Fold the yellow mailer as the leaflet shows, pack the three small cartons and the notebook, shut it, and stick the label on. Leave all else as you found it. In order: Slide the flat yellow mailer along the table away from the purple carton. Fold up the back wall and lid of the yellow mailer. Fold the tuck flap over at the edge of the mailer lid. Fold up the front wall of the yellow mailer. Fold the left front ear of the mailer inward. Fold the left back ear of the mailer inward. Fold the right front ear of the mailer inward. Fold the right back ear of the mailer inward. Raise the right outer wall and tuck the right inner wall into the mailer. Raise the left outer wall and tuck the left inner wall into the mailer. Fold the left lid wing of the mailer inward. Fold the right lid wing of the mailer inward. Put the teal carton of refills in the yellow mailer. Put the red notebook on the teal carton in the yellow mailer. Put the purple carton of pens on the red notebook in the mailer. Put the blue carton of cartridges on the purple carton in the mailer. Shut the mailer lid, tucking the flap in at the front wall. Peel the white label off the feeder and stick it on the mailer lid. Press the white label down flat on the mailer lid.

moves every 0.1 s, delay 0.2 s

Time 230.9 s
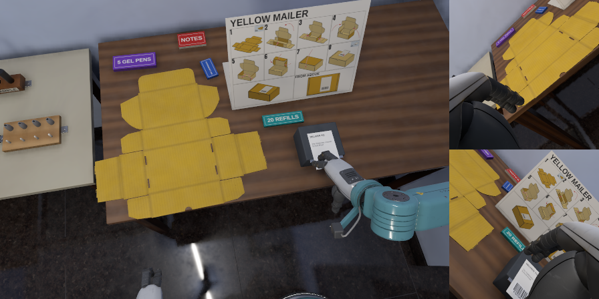C571 R559684294500600500474500597096t515488623i521606624m504606625e637654277 L463694231500600500526500403096t515512623i521394624m504394625e450692155

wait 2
R500501500 L500501500
Re501498499 Le501498497
Re501497499 Le502496495
R500500500
Re502495498 Le502494494
Re502493497 Le503492492
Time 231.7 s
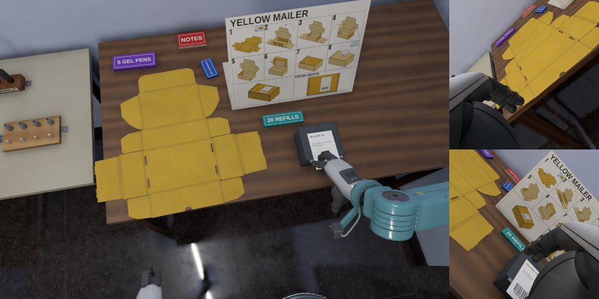C571 R559684294500600500474500597096t515488623i521606624m504606625e637653277 L463694231500600500526500403096t515512623i521394624m504394625e451691154

Re502491497 L500500500e503490490
Re502493497 Le504489490
Re502492497 Le504489490
Re502490496 Le504487490
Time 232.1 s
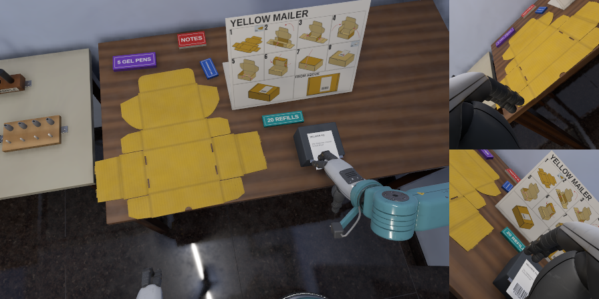C571 R559684293500600500474500597096t515488623i521606624m504606625e638650276 L463694231500600500526500403096t515512623i521394624m504394625e452688151

Re502490496 Le504486490
Re502490496 Le504485489
Re502489495 Le504483489
R500501500e502489495 Le504482489
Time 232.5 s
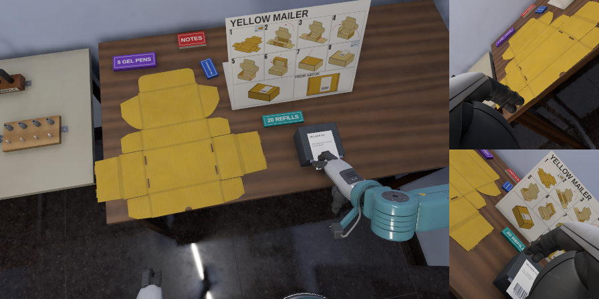C571 R559685294500600500474500597096t515488623i521606624m504606625e638646274 L463694231500600500526500403096t515512623i521394624m504394625e453683147

Re502488495 L500501500e504482490
Re501488495 Le504481490
Re501488495 Le503479491
Re501490496 Le503481492
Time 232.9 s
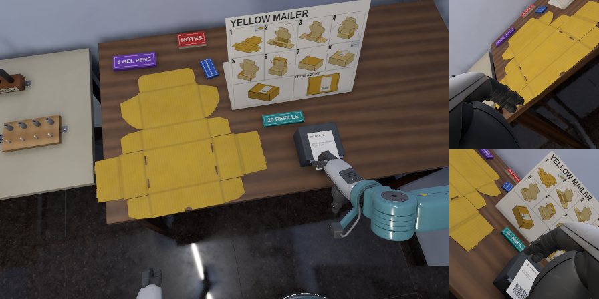C571 R559685294500600500474500597096t515488623i521606624m504606625e639642272 L463694231500600500526500403096t515512623i521394624m504394625e455675142

Re501490496 Le503482494
Re501488495 Le502479493
Re500489495 Le502480494
Re500490495 Le502479494
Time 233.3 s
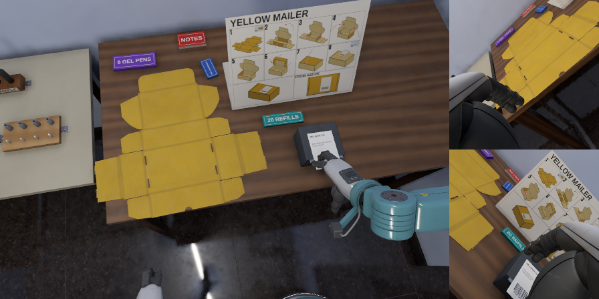C571 R559685294500600500474500597096t515488623i521606624m504606625e639637270 L463695231500600500526500403096t515512623i521394624m504394625e456667139

Re500488495 L500499500e501476495
Re500490496 Le501479496
Re500491496 Le501482497
R500499500e500490495 Le500479498
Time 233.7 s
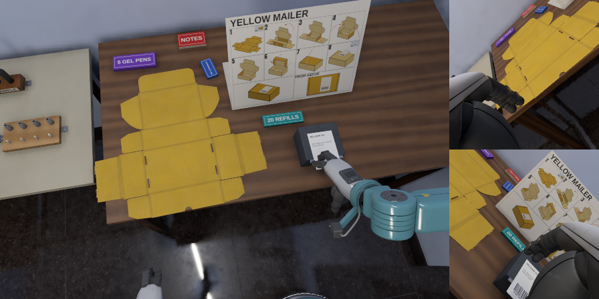C571 R559685294500600500474500597096t515488623i521606624m504606625e639632268 L463694231500600500526500403096t515512623i521394624m504394625e456658136

Re499489495 Le500476498
Re499489495 Le499474499
R500500500e499489495 L500500500e499475500
Re499489495 Le499475501
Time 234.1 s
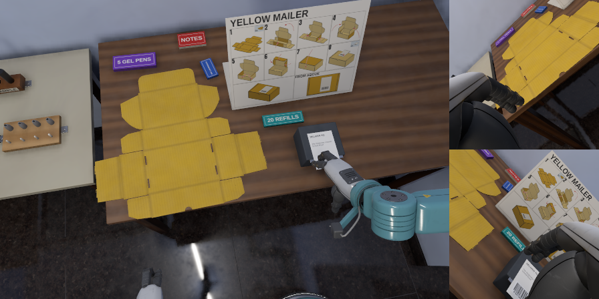C571 R559685294500600500474500597096t515488623i521606624m504606625e639628266 L463694231500600500526500403096t515512623i521394624m504394625e456649135

Re499491496 Le499477502
Re499493497 Le499481502
R500500500e499494497 L500499500e499485502
Re499494498 Le500488501
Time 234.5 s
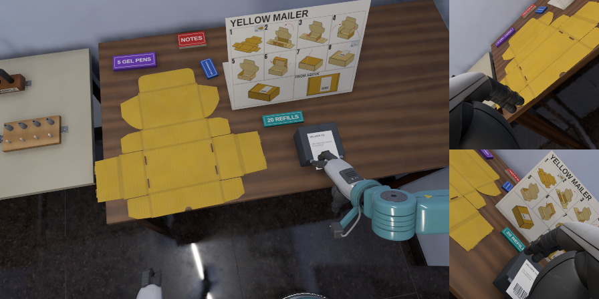C571 R559684294500600500474500597096t515488623i521606624m504606625e638624264 L463694231500600500526500403096t515512623i521394624m504394625e456638136

Le499489502
hold
R500498500e500497499 Le500494501
hold
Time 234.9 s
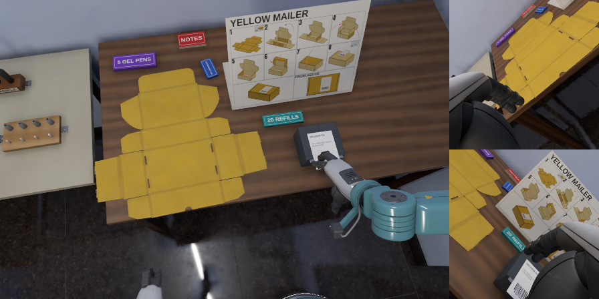C571 R559685293500600500474500597096t515488623i521606624m504606625e638622263 L463694231500600500526500403096t515512623i521394624m504394625e455633137

hold
hold
R500500501
hold
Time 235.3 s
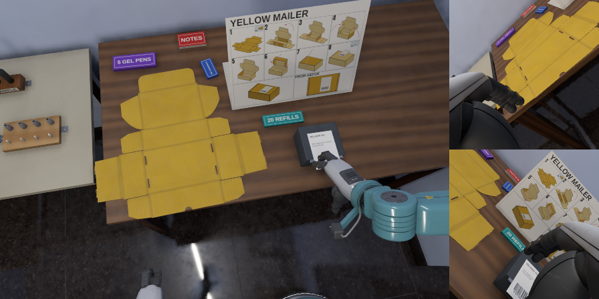C571 R559684293500600500474500597096t515488623i521606624m504606625e638621263 L463694231500600500526500403096t515512623i521394624m504394625e455631137

hold
hold
B502504499
B507511498
B512519498
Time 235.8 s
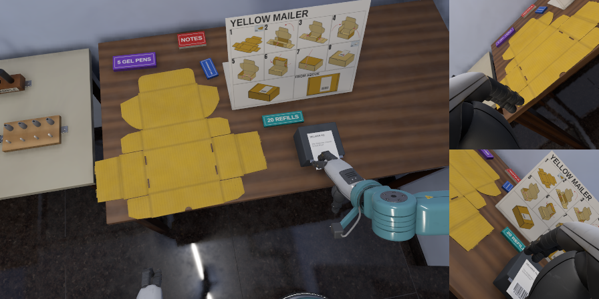C571 R559684294500600500474500597096t515488623i521606624m504606625e638621263 L463694231500600500526500403096t515512623i521394624m504394625e455631137

B517527497
B521534495
B524540494
B528545494
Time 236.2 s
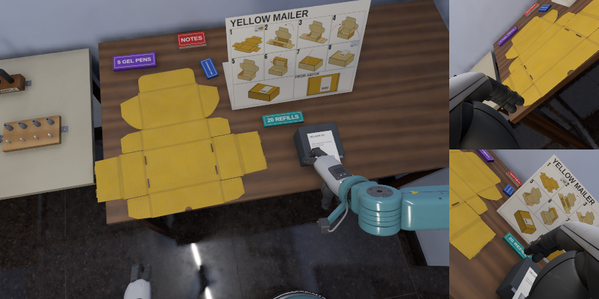C571 R552684296500600500475500597096t515488623i521606624m504606625e630621265 L455694234500600500525500403096t515512623i521394624m504394625e447631140

B531550493
B533554492
B535556492
B536558492
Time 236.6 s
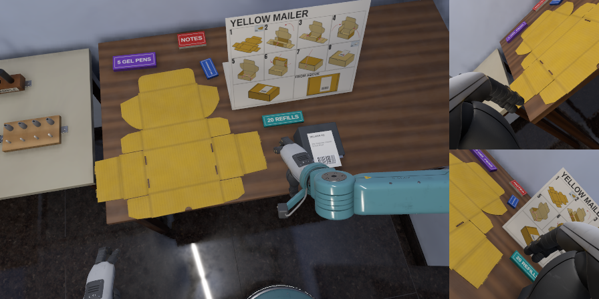C571 R533684304500600500477500597096t515488623i521606624m504606625e610621271 L435694243500600500523500403096t515512623i521394624m504394625e425631150

B536559492
B536558491
B535556492
B534554492
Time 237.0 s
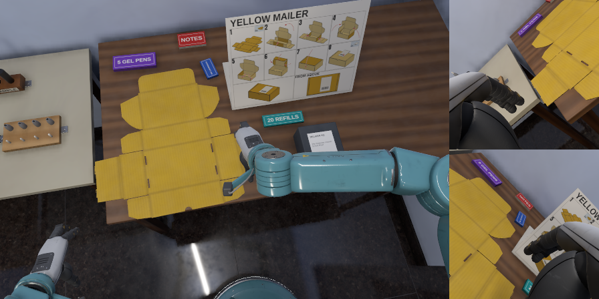C571 R508684314500600500479500598096t515488623i521606624m504606625e584621279 L408694256500600500521500402096t515512623i521394624m504394625e396631163

B532551493
B529546493
B525541494
B521535495
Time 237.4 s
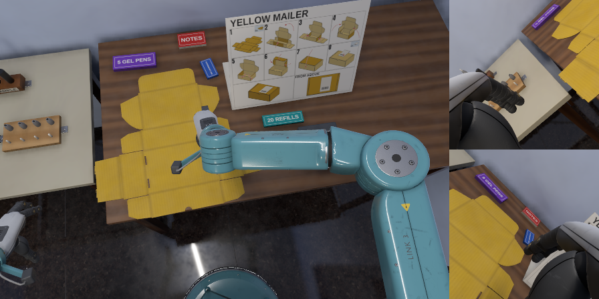C571 R484684324500600500482500598096t515488623i521606624m504606625e560621287 L384694269500600500518500402096t515512623i521394624m504394625e369631176

B517528496
B513521497
B508513498
B503506499
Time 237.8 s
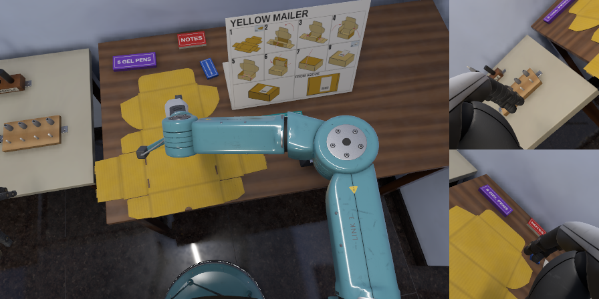C571 R469684331500600500483500599096t515488623i521606624m504606625e545621293 L367694277500600500517500401096t515512623i521394624m504394625e352631185

hold
hold
hold
hold
